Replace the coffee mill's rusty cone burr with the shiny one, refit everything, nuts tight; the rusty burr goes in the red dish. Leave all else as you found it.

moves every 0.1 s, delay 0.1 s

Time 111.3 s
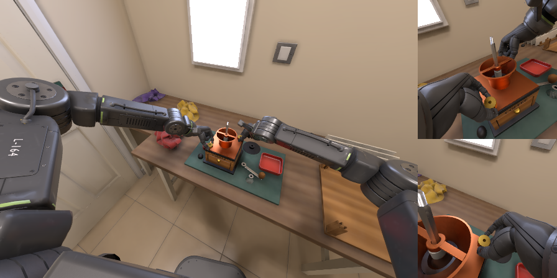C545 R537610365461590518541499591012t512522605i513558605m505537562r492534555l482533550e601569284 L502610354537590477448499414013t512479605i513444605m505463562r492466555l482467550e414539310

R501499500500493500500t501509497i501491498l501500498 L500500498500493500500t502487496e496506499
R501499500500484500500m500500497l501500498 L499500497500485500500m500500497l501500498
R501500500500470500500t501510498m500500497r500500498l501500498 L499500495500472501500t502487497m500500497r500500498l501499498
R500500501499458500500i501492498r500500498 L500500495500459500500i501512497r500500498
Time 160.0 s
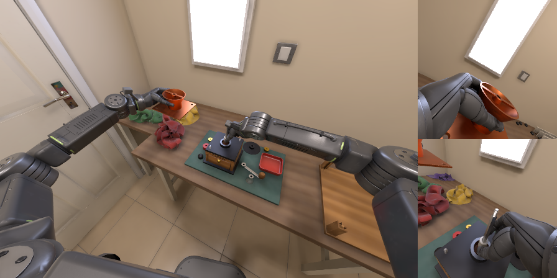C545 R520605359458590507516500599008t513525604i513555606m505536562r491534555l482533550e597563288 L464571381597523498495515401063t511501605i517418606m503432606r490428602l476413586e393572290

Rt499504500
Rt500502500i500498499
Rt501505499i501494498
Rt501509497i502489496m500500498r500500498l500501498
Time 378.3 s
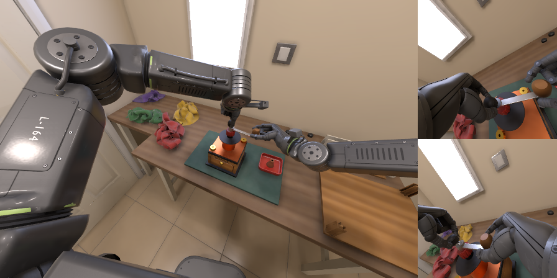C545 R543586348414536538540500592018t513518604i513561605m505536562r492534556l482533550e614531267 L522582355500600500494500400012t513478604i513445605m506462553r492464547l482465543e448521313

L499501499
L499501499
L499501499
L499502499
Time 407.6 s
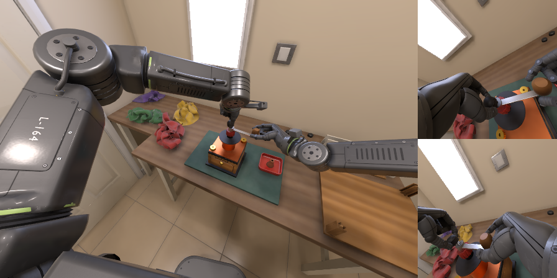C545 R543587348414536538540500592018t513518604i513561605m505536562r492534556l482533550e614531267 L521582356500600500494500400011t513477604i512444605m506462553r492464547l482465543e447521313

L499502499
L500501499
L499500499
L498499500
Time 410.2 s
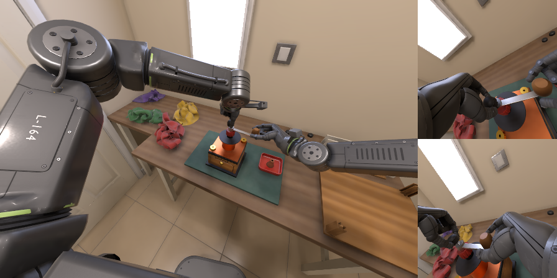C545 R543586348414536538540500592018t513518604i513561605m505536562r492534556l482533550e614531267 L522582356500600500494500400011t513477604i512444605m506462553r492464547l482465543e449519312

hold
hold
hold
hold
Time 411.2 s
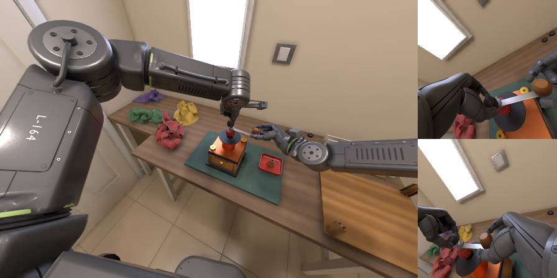C545 R543586348414536538540500592018t513518604i513561605m505536562r492534556l482533550e614531267 L522582356500600500494500400011t513477604i512444605m506462553r492464547l482465543e449519312

hold
hold
L499499499
L498499500
L499498500
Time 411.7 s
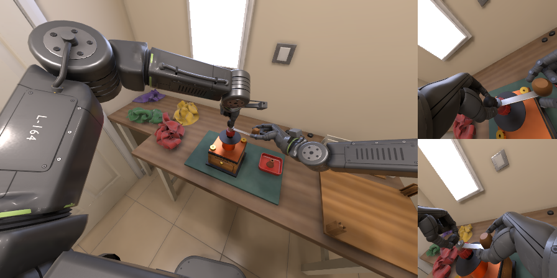C545 R543586348414536538540500592018t513518604i513561605m505536562r492534556l482533550e614531267 L522582356500600500494500400011t513477604i512444605m506462553r492464547l482465543e449519312

L500498499
L501498498
L500499498
L500500498
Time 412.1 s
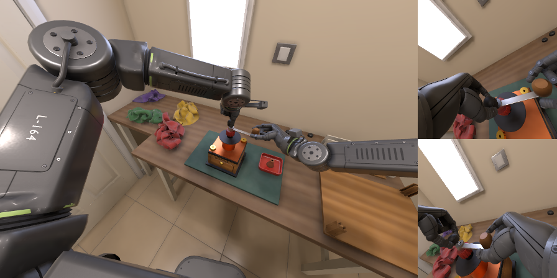C545 R543586348414536537540500592018t513518604i513561605m505536562r492534556l482533550e614531267 L522582356500600500494500400011t513477604i512444605m506462553r492464547l482465543e449519312

L499501499
L499502499
hold
L498502499
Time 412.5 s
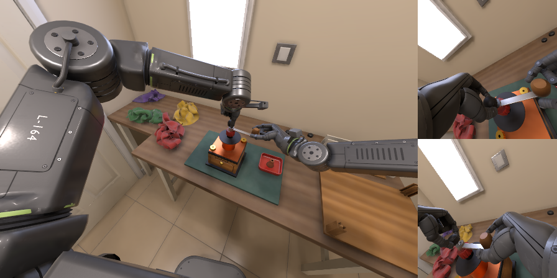C545 R543586348414536538540500592018t513518604i513561605m505536562r492534556l482533550e614531267 L522582356500600500494500400011t513477604i512444605m506462553r492464547l482465543e449519312

hold
L498500499
L498499499
hold
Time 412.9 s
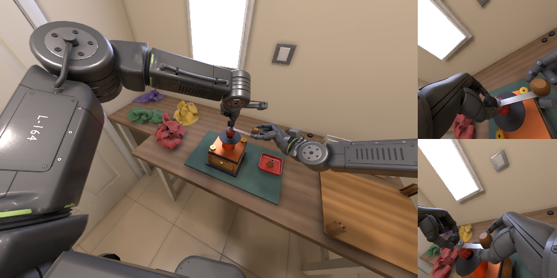C545 R543586348414536538540500592018t513518604i513561605m505536562r492534556l482533550e614531267 L522582356500600500494500400011t513477604i512444605m506462553r492464547l482465543e449519312

L499501499
Lt500488497
L499502499
L498501499
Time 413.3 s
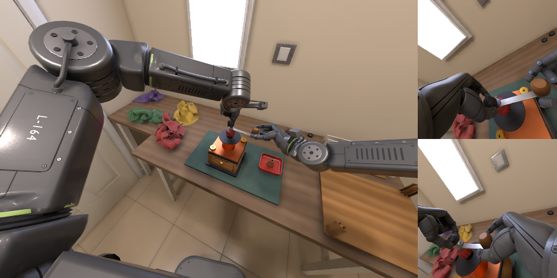C545 R543586348414536538540500592018t513518604i513561605m505536562r492534556l482533550e614531267 L522582356500600500494500400011t513477604i512444605m506462553r492464547l482465543e449519312

L497500499
hold
L499500500
hold
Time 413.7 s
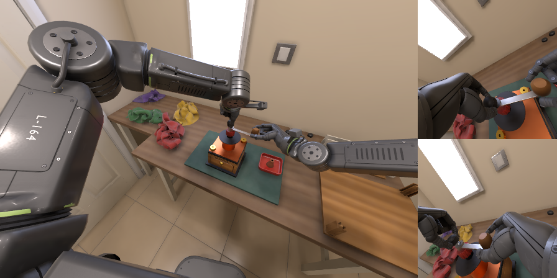C545 R543587348414536538540500592018t513518604i513561605m505536562r492534556l482533550e614531267 L522582356500600500494500400011t512477604i512444605m506462553r492464547l482465543e448519312

L499501499
hold
hold
L498500500
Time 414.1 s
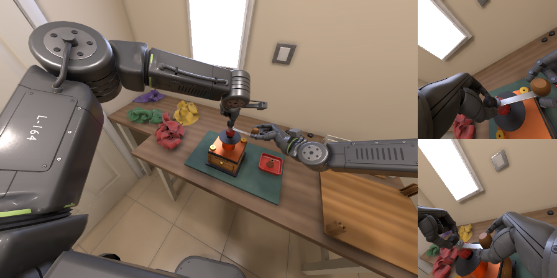C545 R543586348414536538540500592018t513518604i513561605m505536562r492534556l482533550e614531267 L522582356500600500494500400011t512477604i512444605m506462553r492464547l482465543e448519312

L497500501
L497499501
L499498501
L500498501
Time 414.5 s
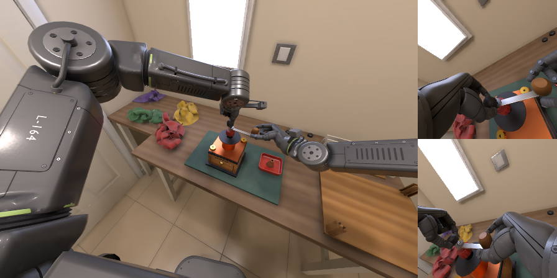C545 R543586348414536538540500592018t513518604i513561605m505536562r492534556l482533550e614531267 L521582356500600500494500400011t512477604i512444605m506462553r492464547l482465543e448519312

L501498500
L501497498
L501498497
hold
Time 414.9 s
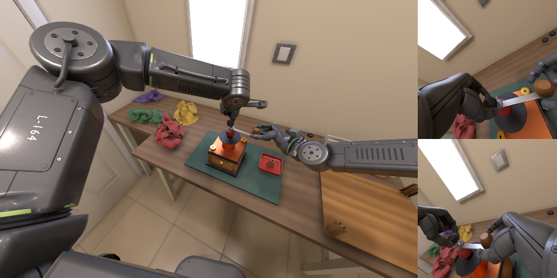C545 R543586348414536538540500592018t513518604i513561605m505536562r492534556l482533550e614531267 L522582356500600500494500400011t512477604i512444605m506462553r492464547l482465543e449519312

L500501499
L499501499
L499502499
hold
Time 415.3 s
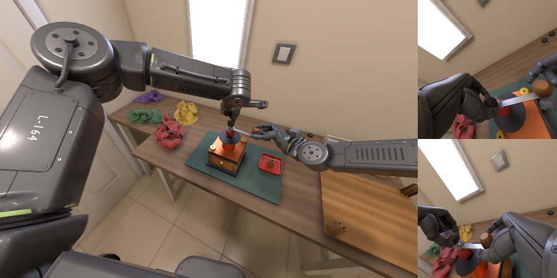C545 R543586348414536538540500592018t513518604i513561605m505536562r492534556l482533550e614531267 L522582356500600500494500400011t512477604i512444605m506462553r492464547l482465543e449519312

L499502499
hold
L498501499
L499499499
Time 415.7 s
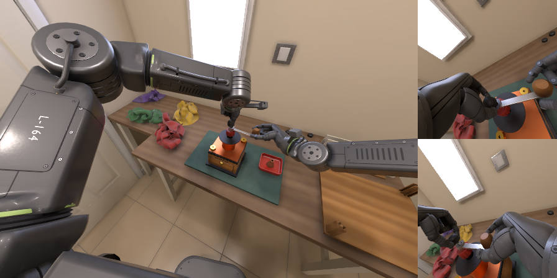C545 R543586348414536538540500592018t513518604i513561605m505536562r492534556l482533550e614531267 L522582356500600500494500400011t512477604i512444605m506462553r492464547l482465543e449520313

hold
hold
L500500498t502488497
L499501498
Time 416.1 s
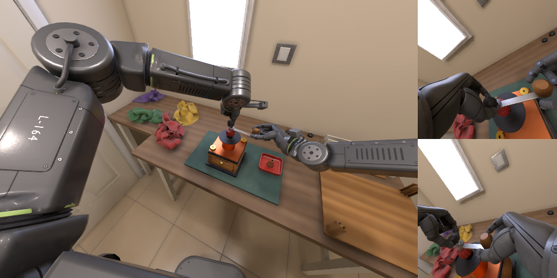C545 R543587348414536538540500592018t513518604i513561605m505536562r492534556l482533550e614531267 L522582356500600500494500400011t512477604i512444605m506462553r492464547l482465543e449520312

hold
L499501499
L499500498
L499500497
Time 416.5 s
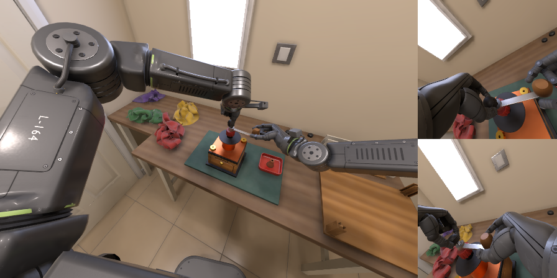C545 R543586348414536538540500592018t513518604i513561605m505536562r492534556l482533550e615531267 L522582356500600500494500400011t512477604i512444605m506462553r492464547l482465543e449520313

L499499497
L498498497
hold
L498498498
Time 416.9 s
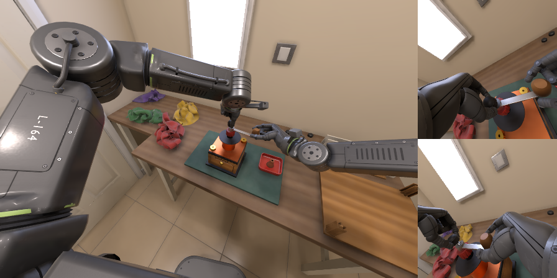C545 R543587348414536538540500592018t513518604i513561605m505536562r492534556l482533550e614531267 L522582355500600500494500400011t513477604i512444605m506462553r492464547l482465543e449519312

L498497498
L498498499
L498499499
L498501499
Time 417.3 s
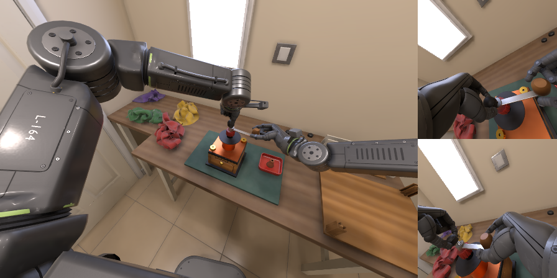C545 R543586348414536538540500592018t513518604i513561605m505536562r492534556l482533550e614531267 L522581355500600500494500400011t513477604i512444605m506462553r492464547l482465543e448519312

hold
L499502499
hold
L499502499
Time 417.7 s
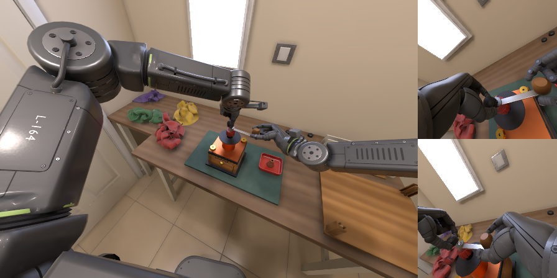C545 R543586348414536538540500592018t513518604i513561605m505536562r492534556l482533550e614531267 L522582355500600500494500400011t513477604i512444605m506462553r492464547l482465543e448519312

hold
hold
L500500499
L499499500
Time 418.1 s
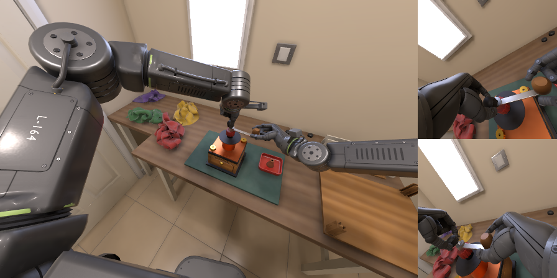C545 R543586348414536538540500592018t513518604i513561605m505536562r492534556l482533550e615531267 L522582355500600500494500400011t513477604i512444605m506462553r492464547l482465543e448520313

L498499500
L497500500
L498501499
hold
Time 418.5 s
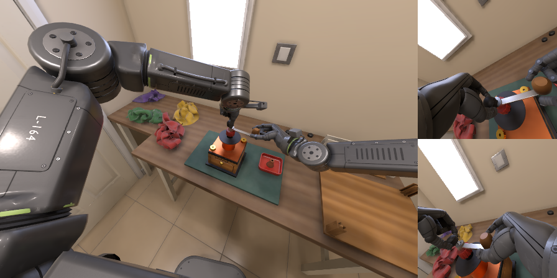C545 R543587348414536537540500592018t513518604i513561605m505536562r492534556l482533550e614531267 L521582356500600500494500400011t513477604i512444605m506462553r492464547l482465543e448520312

L499502499
L499501499
L498500500
hold
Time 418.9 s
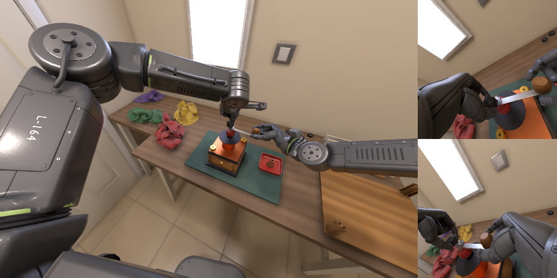C545 R543586348414536538540500592018t513518604i513561605m505536562r492534556l482533550e614531267 L521582356500600500494500400011t513477604i512444605m506462553r492464547l482465543e448520313

hold
hold
hold
L499501499
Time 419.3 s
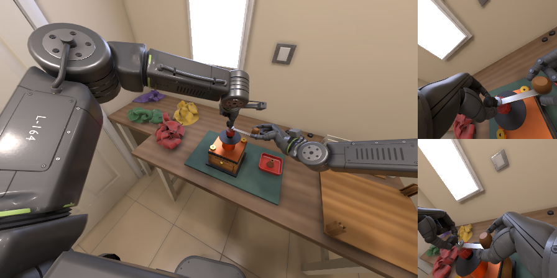C545 R543586348414536538540500592018t513518604i513561605m505536562r492534556l482533550e614531267 L521582356500600500494500400011t513477604i512444605m506462553r492464547l482465543e448520313

L499500500
L499499502
L499499499
L499500498
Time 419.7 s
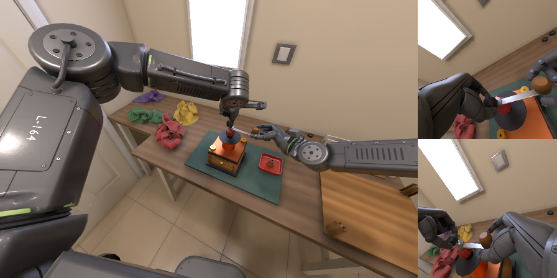C545 R543586348414536538540500592018t513518604i513561605m505536562r492534556l482533550e614531267 L521582356500600500494500400011t513477604i512444605m506462553r492464547l482465543e448520313

L499501497
hold
L499502499
L499502500
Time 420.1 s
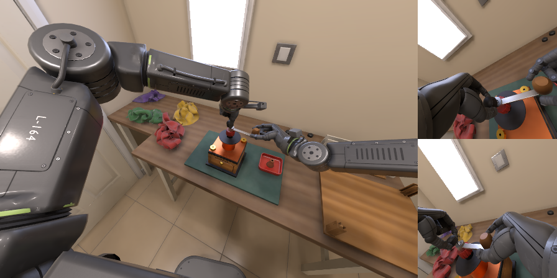C545 R543586348414536538540500592018t513518604i513561605m505536562r492534556l482533550e614531267 L521582356500600500494500400011t513477604i512444605m506462553r492464547l482465543e448520313

L499500502
L499500500
hold
hold
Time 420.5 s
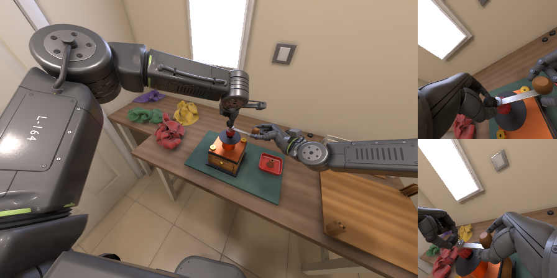C545 R543586348414536538540500592018t513518604i513561605m505536562r492534556l482533550e614531267 L521582356500600500494500400011t513477604i512444605m506462553r492464547l482465543e448520313

hold
hold
L500500501
L501499502
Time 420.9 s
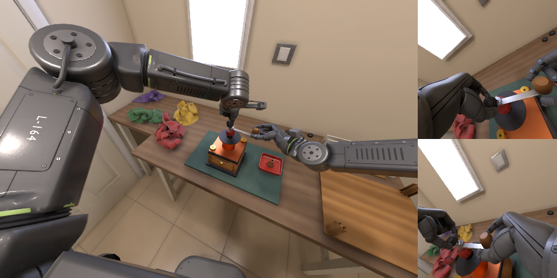C545 R543586348414536538540500592018t513518604i513561605m505536562r492534556l482533550e614531267 L521582356500600500494500400011t513477604i512444605m506462553r492464547l482465543e448520313

L501499502
L500498502
L501498500
L500499499
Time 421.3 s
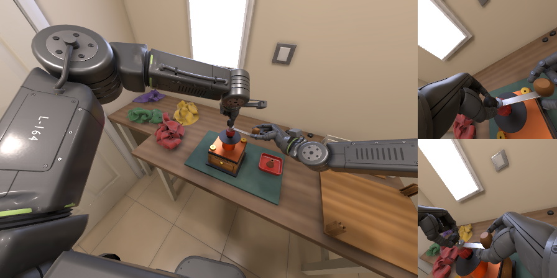C545 R543587348414536538540500592018t513518604i513561605m505536562r492534556l482533550e614531267 L522582357500600500494500400011t513477604i512444605m506462553r492464547l482465543e448520313

L500500498
L499501499
L499502499
hold
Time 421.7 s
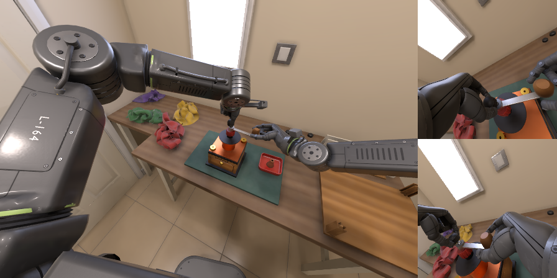C545 R543586348414536538540500592018t513518604i513561605m505536562r492534556l482533550e614531267 L522582357500600500494500400011t513477604i512444605m506462553r492464547l482465543e449520313

hold
L499501499
L499500498
L501499498
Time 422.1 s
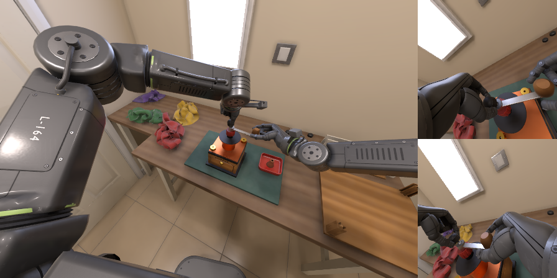C545 R543586348414536538540500592018t513518604i513561605m505536562r492534556l482533550e614531267 L522582357500600500494500400011t513477604i512444605m506462553r492464547l482465543e449520313

hold
L500498498
L500499498
L500499497
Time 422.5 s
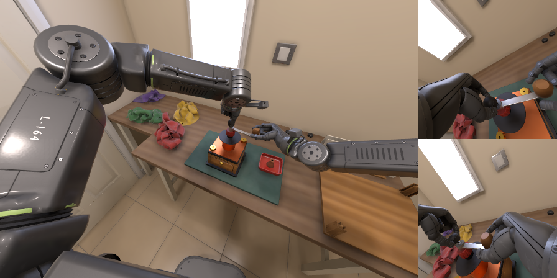C545 R543587348414536537540500592018t513518604i513561605m505536562r492534556l482533550e614531267 L522582356500600500494500400011t513477604i512444605m506462553r492464547l482465543e449520313

L500498497
L499498497
hold
hold
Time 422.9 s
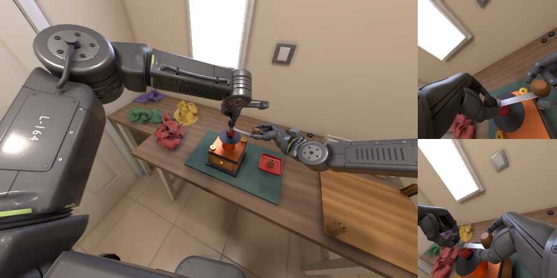C545 R543586348414536538540500592018t513518604i513561605m505536562r492534556l482533550e614531267 L523582356500600500494500400011t513477604i512444605m506462553r492464547l482465543e449520313

L499501499
hold
L499502499
hold
L499502499
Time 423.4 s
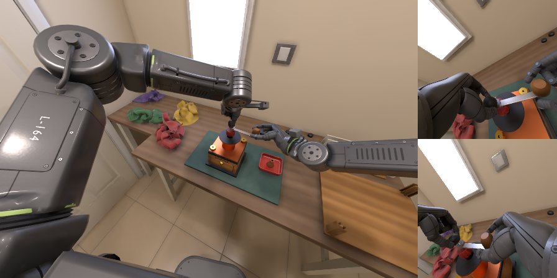C545 R543586348414536538540500592018t513518604i513561605m505536562r492534556l482533550e614531267 L523582356500600500494500400011t513477604i512444605m506462553r492464547l482465543e449520313

L498501500
hold
L498499499
L499499498
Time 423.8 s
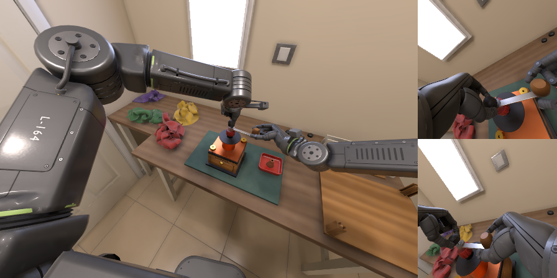C545 R543586348414536538540500592018t513518604i513561605m505536562r492534556l482533550e614531267 L522582356500600500494500400011t513477604i512444605m506462553r492464547l482465543e449520313

L499499497
L498498497
hold
L498500499
